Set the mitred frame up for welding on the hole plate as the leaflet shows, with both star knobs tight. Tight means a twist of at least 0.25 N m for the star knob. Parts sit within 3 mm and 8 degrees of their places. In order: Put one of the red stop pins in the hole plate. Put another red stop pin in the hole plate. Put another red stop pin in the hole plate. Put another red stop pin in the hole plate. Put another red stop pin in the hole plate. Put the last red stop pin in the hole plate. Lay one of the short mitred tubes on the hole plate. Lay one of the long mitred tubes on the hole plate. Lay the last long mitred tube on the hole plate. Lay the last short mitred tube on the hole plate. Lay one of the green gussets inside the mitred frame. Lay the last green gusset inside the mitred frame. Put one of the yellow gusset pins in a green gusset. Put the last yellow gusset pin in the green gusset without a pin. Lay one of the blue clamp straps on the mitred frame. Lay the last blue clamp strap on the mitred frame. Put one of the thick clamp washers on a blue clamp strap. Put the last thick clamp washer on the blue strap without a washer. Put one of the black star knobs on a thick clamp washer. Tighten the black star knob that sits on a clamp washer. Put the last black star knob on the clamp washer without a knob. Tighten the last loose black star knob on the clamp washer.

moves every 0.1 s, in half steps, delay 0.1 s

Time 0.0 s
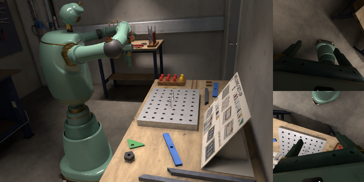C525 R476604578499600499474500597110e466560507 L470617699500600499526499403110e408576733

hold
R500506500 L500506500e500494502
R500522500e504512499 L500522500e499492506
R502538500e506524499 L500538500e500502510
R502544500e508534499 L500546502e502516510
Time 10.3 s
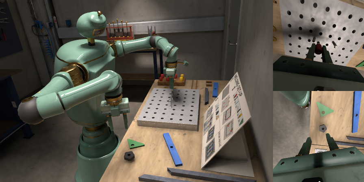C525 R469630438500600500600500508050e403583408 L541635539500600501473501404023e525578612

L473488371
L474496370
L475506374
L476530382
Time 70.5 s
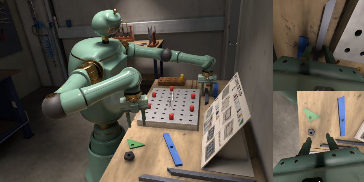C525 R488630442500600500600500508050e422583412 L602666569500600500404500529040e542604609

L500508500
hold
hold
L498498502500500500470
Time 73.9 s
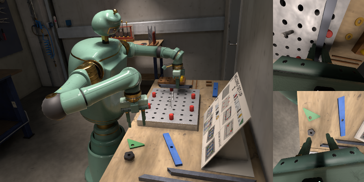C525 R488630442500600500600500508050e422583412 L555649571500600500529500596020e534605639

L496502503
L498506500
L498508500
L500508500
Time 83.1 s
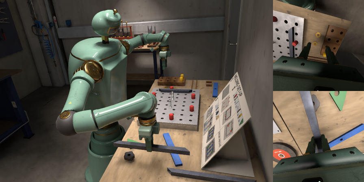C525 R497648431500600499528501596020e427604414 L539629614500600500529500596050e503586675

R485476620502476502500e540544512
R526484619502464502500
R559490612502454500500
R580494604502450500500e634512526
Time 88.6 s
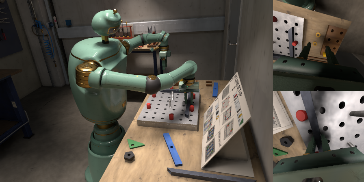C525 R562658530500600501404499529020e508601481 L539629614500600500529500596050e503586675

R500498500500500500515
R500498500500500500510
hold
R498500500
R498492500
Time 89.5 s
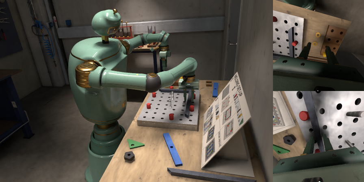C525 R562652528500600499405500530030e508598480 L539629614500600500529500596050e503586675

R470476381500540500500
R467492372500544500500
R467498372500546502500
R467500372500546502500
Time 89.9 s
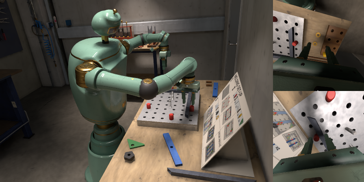C525 R556646501501600500420501559040e499597451 L539629614500600500529500596050e503586675

R467500372500546502500
R464500368500546502500
R466498370500544500500
R467500372498544500500
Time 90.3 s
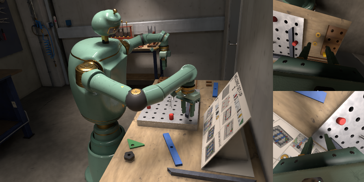C525 R550646477500600500441500581040e489598438 L539629614500600500529500596050e503586675

R467498372498544500500
R467498374500544502500
R467498374500544502500
R467500372498544500500
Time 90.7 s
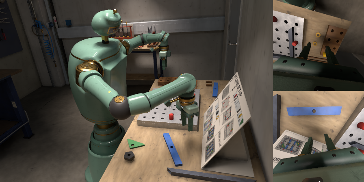C525 R543646449500600500470500595040e475598425 L539629614500600500529500596050e503586675

R467498374498544498500
R465498372500546500500
R467500374500544500500
R471504383498540500500
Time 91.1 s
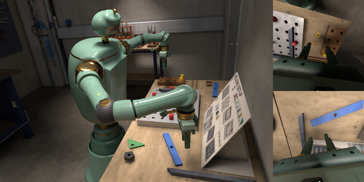C525 R536646422500600500504500600040e464597419 L539629614500600500529500596050e503586675

R477512409498532500500
R484518440498522500500
R491520471
R499516494
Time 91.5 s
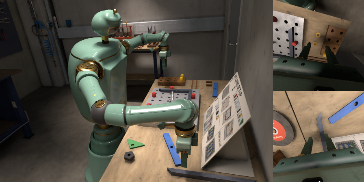C525 R531649402499600500528500596040e460596418 L539629614500600500529500596050e503586675

R500508502
hold
hold
hold
hold
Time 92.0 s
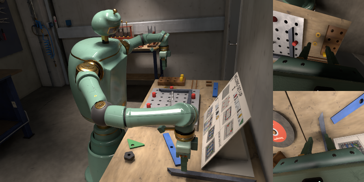C525 R531651401499600500528501596040e460597418 L539629614500600500529500596050e503586675

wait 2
R521502503500500500488
R546510507
R560538508500502500500
R560562508
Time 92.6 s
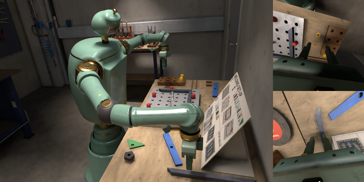C525 R539654402499600500529500596028e470599422 L539629614500600500529500596050e503586675

R537568504
R514560502
R502542500
R500524500
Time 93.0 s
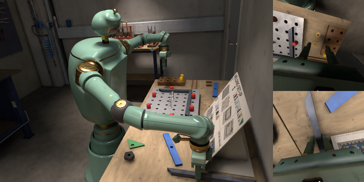C525 R544666402499600500529500596028e477603428 L539629614500600500529500596050e503586675

R498510500
hold
hold
R500500498500500500482
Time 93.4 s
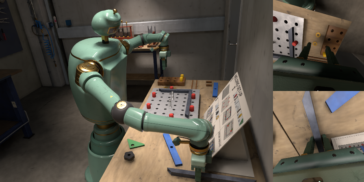C525 R544668403500600500529500596028e477605429 L539629614500600500529500596050e503586675

hold
hold
hold
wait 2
R496472501
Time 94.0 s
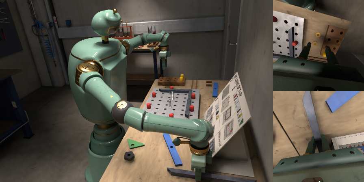C525 R544668402500600500529500596020e477605429 L539629614500600500529500596050e503586675

R490446504
R462432514500500498500
R428430528
R398438535
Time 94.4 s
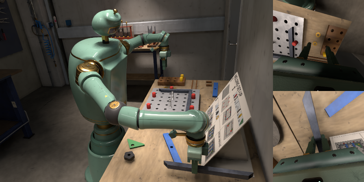C525 R539658404500600499529501596020e471601424 L540629614500600500529500596050e503586675

R385450541
R380456544
R380456546
R389460543
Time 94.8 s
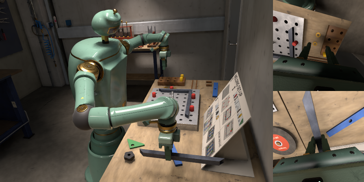C525 R514648413500600499529501596020e445597413 L539629614500600500529500596050e503586675

R403466536
R415468536502498500500e415468502
R434472556502488500500e442482506
R452476577500478500500e466498506
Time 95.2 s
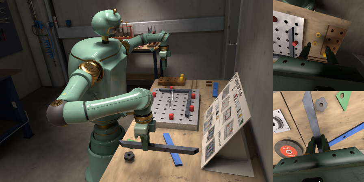C525 R494642421500600500527500596020e424590412 L539629614500600500529500596050e503586675

R476484597500468500500e505532503
R503492615500458502500e551568502
R522496630500450500500
R531498637502446498500
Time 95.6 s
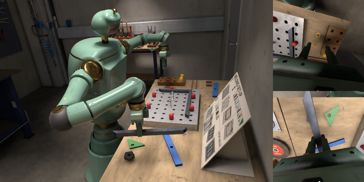C525 R491640443499600499501501600020e424596412 L539629614500600500529500596050e503586675

R530498635502446500500
R528496635502446500500
R528494635502446498500e635516543
R528496633502448498500e632500553
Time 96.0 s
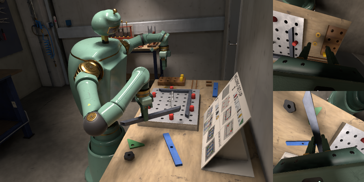C525 R497640472499600499462501592020e451607417 L539629614500600500529500596050e503586675

R528496633504448497500e629498568
R528496633504448499500e623500583
R526496634504446499500e615490593
R526496634504446497500e602484601
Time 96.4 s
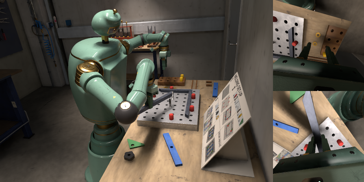C525 R504640503499600499425500567020e486606437 L540629614500600500529500596050e503586675

R526498634504448497500
R526500634504450499500
R523514612504456499500
R514536575504470499500
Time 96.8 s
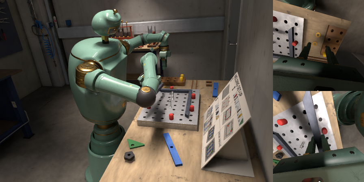C525 R509640527499600498408500538020e500603455 L539629614500600500529500596050e503586675

R506542537504486499500
R502532514
R501516504
hold
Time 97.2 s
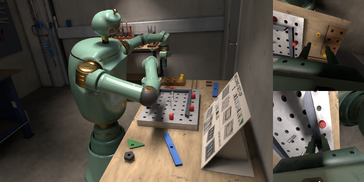C525 R510649534500600499404500529020e502608464 L539629614500600500529500596050e503586675

hold
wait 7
R498496500502500498500
hold
hold
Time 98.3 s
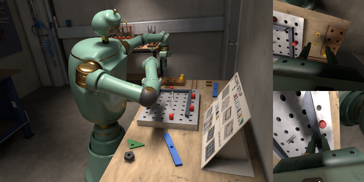C525 R510649534500600500404500529020e502608464 L539629614500600500529500596050e503586675

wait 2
R498498498
R497500496
R497504496
R500508500
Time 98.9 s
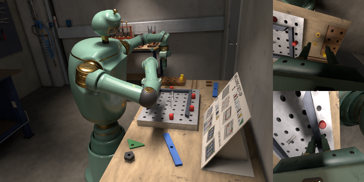C525 R510649534500600500404500529020e502608463 L539629614500600500529500596050e503586675

R500508500
R498508500
R498508500
R500508500
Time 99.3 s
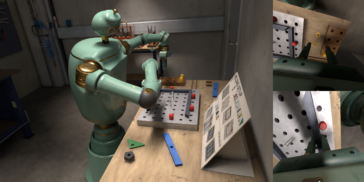C525 R510652534500600500404500529020e501610463 L539629614500600500529500596050e503586675

R500508500
R498508500
R498508500
R498508502
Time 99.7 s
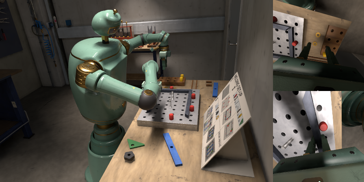C525 R510654534500600500404500529020e500612463 L539629614500600500529500596050e503586675

R498508502
R498506502
R498506502
R498508502
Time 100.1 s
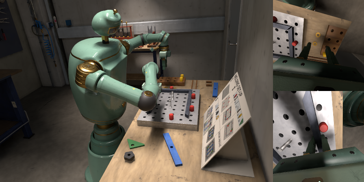C525 R510656534500600500404500529020e500613463 L539629614500600500529500596050e503586675

R498508502
R498504502
hold
hold
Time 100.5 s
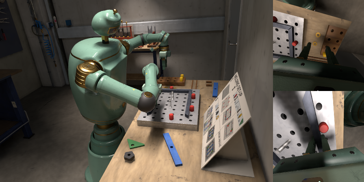C525 R510658535500600500404500529020e500614463 L539629614500600500529500596050e503586675

R498496500
hold
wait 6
R498498500500500500514
R498498500500500500510
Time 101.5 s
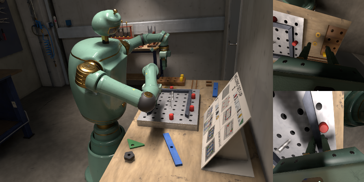C525 R510658535500600500404500529020e500614463 L539629614500600500529500596050e503586675

hold
R500500500
R500498500
R498480500
R498456500
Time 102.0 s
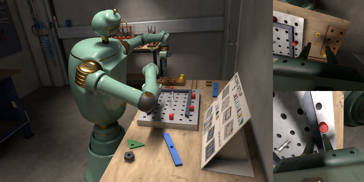C525 R510657535500600500404500529030e500613463 L539629614500600500529500596050e503586675

R500428502
R498412502500500502520
R498418502
R498438500
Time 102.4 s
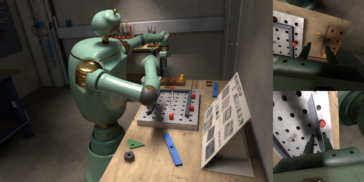C525 R510644535500600500404500529041e503605464 L539629614500600500529500596050e503586675

R500458500
R500476500
hold
hold
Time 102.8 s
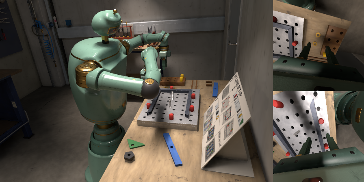C525 R510634535500600500404500529050e505598465 L539629614500600500529500596050e503586675

hold
B500501496
B499504485
B498509470
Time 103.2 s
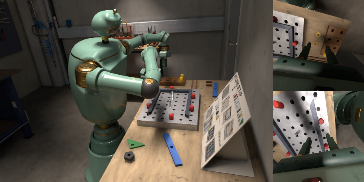C525 R510634534500600500405500530050e505598465 L540629613500600500530500595050e503586675

B498514455
B497517442
B497519435
R498498498 B497521430
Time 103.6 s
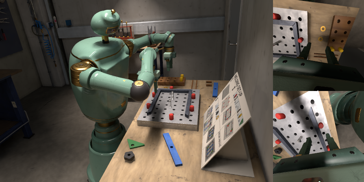C525 R507634529500600500410500544050e494598461 L548629603500600500544500590050e519586670

B497521429
B497519435
B497516444
B497513455
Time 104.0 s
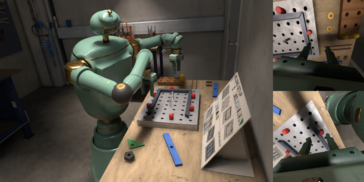C525 R502634522500600500421500561050e475598458 L557629586500600500561500580050e542586657

B498509469
B499504485
B499502490
B496505480
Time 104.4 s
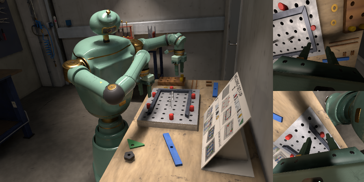C525 R499634519500600500426500567050e465598458 L560629578500600500567500574050e552586649

B493509464
B492512450
B490515440
B489517433
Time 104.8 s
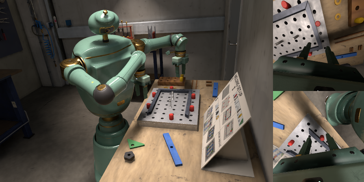C525 R493634517500600500434500575050e455598460 L560629569500600500575500566050e559586642

B489517430
B489516432
B489515438
B491513449
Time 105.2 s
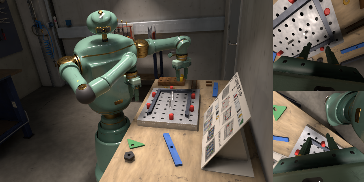C525 R482634514500600500451500587050e433598466 L558629551500600500587500549050e572586623

B493510461
B496506477
hold
hold
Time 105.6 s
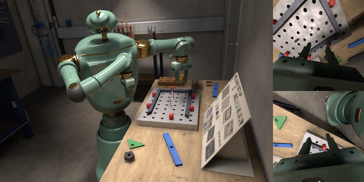C525 R477634514500600500460500591050e421598472 L556629544500600500591500541050e579586611

hold
L522504511498482502490 B500500500
L548508518499460504500
L578514530497436505500
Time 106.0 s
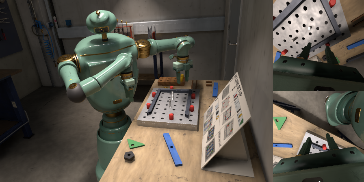C525 R477634514500600500460500591050e421598472 L561630545498600499585502553040e577585616

L599520536495418505500
L612520540493410505500
L616520542490406504500
L619522543490404502500
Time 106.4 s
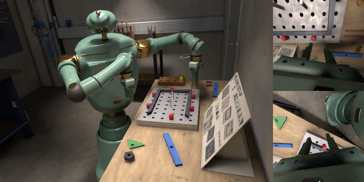C525 R477634514500600500460500591050e421598472 L584634554496600493535508593040e572579628

L621522543490404500500e485494529
L623522543491404497500e492498513
L621520543491406495500e497496505
L621520543491406493500e502502498
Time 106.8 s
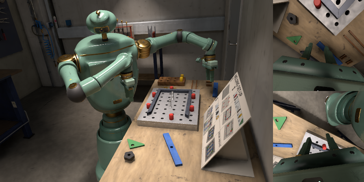C525 R477634514500600500460500591050e421598472 L607638562503599487474514596040e570578632

L623520545492404491500
L623522545492404491500
L614528542494412491500
L591532534496430490500
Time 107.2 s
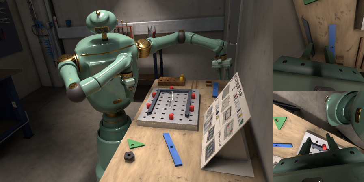C525 R477634514500600500459500591050e421598472 L634643572517598487420521556040e572580629

L563532524499450492500
L533528513499472494500
L511522502
hold
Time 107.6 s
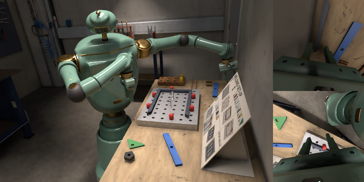C525 R477634514500600500460500591050e421598472 L645650577523597493407525528040e575584623

L498502498
hold
hold
hold
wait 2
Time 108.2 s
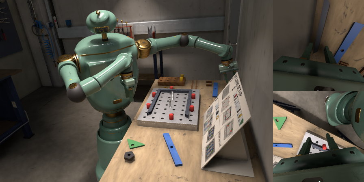C525 R477634514500600500460500591050e421598472 L645651576524597493407525528040e575584623

L477498496500500500491
L455502487
L442512471
L452524455
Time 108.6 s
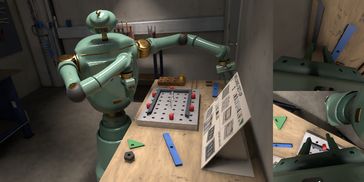C525 R477634514500600500460500591050e421598472 L638652573525597493407526528031e574582626

L504538453500500502500
L558546460
L561548474
L538544488
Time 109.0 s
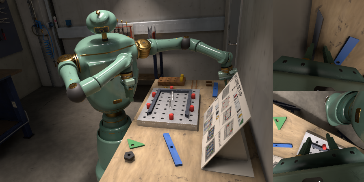C525 R478634514500600500460500591050e421598472 L644661564523597493407524528031e578590614

L516532497
L504518499
L500508502
L498502502500500500500
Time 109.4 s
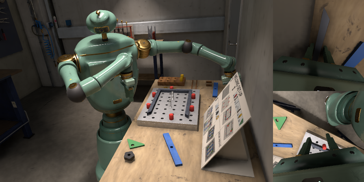C525 R477634514500600500460500591050e421598472 L646666564523597493407524528031e578593610

L488500504504500510500
L479502508507500519500
L475504508508500523500
L473504509506500525500
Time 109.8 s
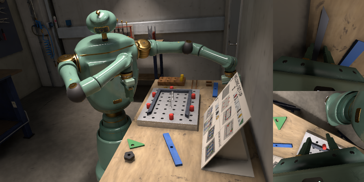C525 R477634514500600500460500591050e421598472 L643667565514599496405515529031e578594609

L477502506506500521500
L483500505505500515500
L490500504503500508500
hold
